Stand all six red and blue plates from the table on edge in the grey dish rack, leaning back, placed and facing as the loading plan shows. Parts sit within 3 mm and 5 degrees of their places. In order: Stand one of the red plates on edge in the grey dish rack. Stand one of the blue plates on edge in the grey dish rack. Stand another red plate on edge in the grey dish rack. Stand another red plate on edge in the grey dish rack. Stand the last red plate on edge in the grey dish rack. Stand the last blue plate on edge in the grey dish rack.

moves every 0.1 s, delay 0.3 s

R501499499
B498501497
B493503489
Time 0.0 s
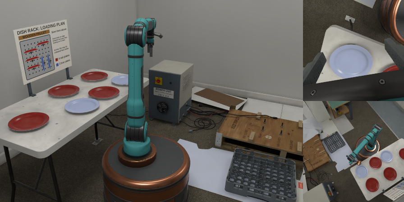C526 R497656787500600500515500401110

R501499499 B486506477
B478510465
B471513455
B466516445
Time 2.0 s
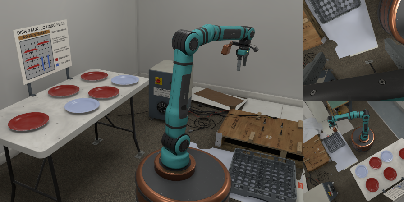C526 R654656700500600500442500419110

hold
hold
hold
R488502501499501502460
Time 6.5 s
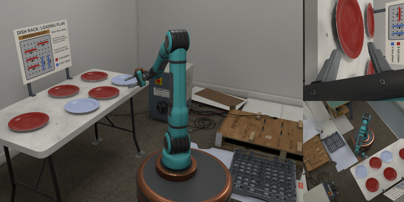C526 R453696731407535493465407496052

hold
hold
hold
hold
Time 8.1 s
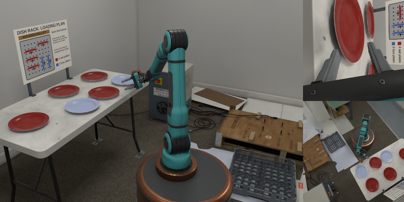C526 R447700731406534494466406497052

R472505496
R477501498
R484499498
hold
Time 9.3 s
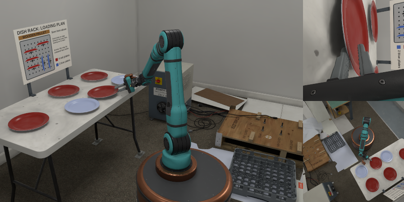C526 R434707730406534494466406498012

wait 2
R503485499500500497500
R505471499500500494500
R511454499501500490500
R514447499501500489500
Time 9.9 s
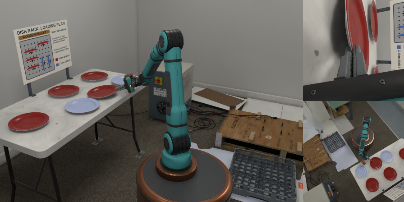C526 R434707730406534494466406498003

R513457500501500491500
hold
hold
hold
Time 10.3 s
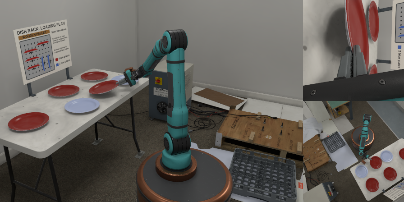C526 R438692730411546494454411497003

hold
hold
R512496499500500502500
R525495499500499504500
R542494500500498505500
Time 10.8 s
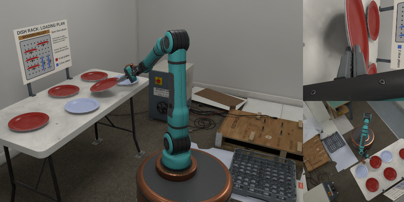C526 R438690730412548494452412497003

R554494501500497506500
R564494502499496506500
R570494502499496506500
R574495502500496505500
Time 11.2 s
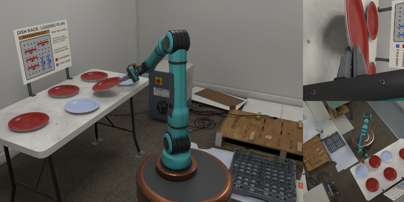C526 R444689730411545493455411497003

R576496501500497504500
R577498501500497503500
R577501501500497502500
R578504502500497501500
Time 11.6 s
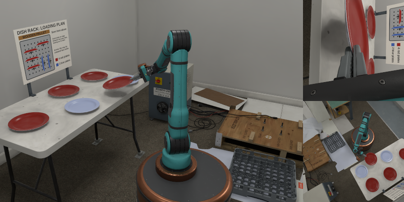C526 R465688731409540489460408495003

R578506502500497500500
R578508501500496499500
R577510501500496498500
R577513501501496497500
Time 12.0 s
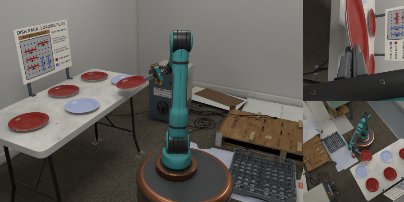C526 R490688732409538486462408494003

R576516501501496496500
R576518501501495495500
R576520501501494494500
R576523502502494493500
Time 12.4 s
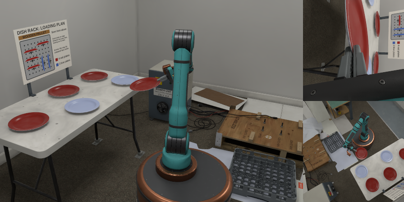C526 R514691733410540483461408492003

R575525502502493493500
R575528502503493492500
R574530502503493491500
R574531501503493491500
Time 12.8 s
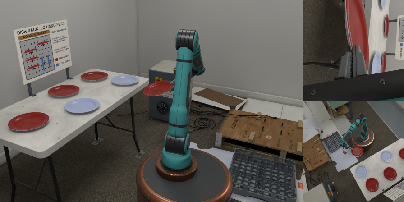C526 R541699733415547478454412488003

R574531501503492491500
R574532501503491491500
R573533501504491490500
R573534501504491490500
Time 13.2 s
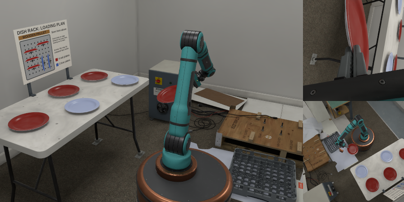C526 R561707734420555474448416482003

R573535500504491490500
R573535500505491491500
R573535500505491490500
R573535499505491490500
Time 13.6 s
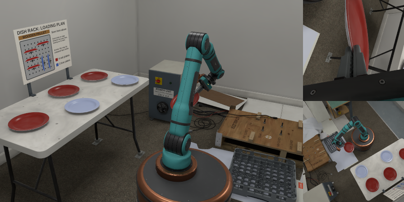C526 R587719735431565469441424473003

R573535499505491490500
R573535498505491490500
R573535498506490490500
R573535498506490490500
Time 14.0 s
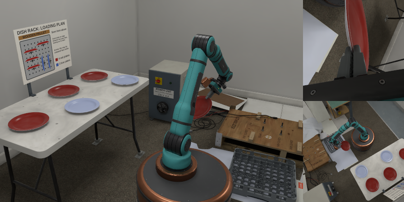C526 R607729735440573467437431464003

R573535499506490490500
R574535499507491490500
R574534500507491491500
R574533500508491491500
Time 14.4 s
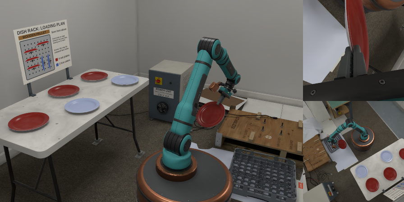C526 R630740734452581466434441453003

R574533501508491491500
R574532502508491491500
R574532503508491492500
R574531504509491492500
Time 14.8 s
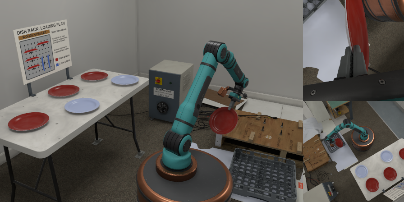C526 R653751734463587468434452443003

R574530505509491492500
R574530506510491492500
R574529506510491493500
R574529507510491493500
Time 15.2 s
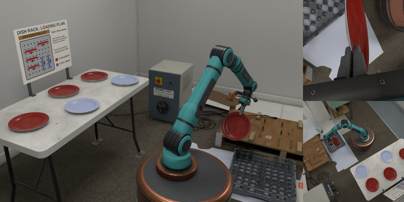C526 R679763735476594474436465431003

R574529506510492494500
R574529507510492494500
R574529506510492494500
R573529506510492494500
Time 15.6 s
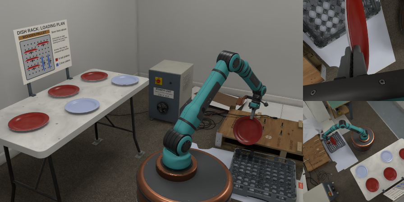C526 R700771737484597482441476423003

R573530505510493494500
R572531504510493493500
R572533502510493493500
R570534501509493493500
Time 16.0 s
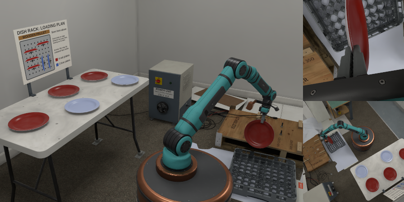C526 R726782739491599493447489416003

R568537499509493493500
R561538498508494494500
R554539497508495494500
R541536497506496495500
